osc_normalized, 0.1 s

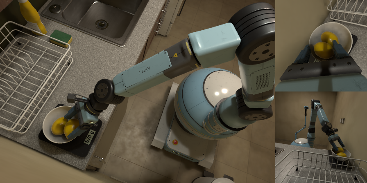R 569 -695 1010, 60 -48 -64, -74 -65 -20, 75. Camera 660 -472 1734, -42 -5 -91, -36 93 11

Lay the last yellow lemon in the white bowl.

[-0.039, 0.049, 0.078, -0.023, 0.015, 0.012, -1.00]
